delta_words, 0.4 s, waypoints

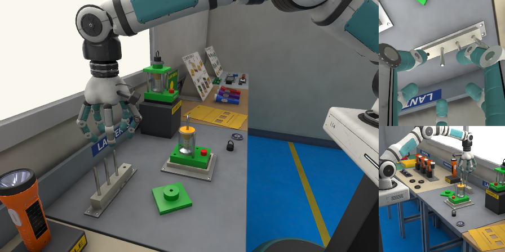R -187 256 476, 0 100 0, -100 0 2, 71, tips 0 -44 146, 41 -14 147, 26 35 147, -26 35 147, -42 -13 147. Camera 428, 2 43 90, 100 -5 0

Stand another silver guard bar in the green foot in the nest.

R down 5 near 1 tipaway 0 close 19t500510500i489503500m494492500r506491500l511503500
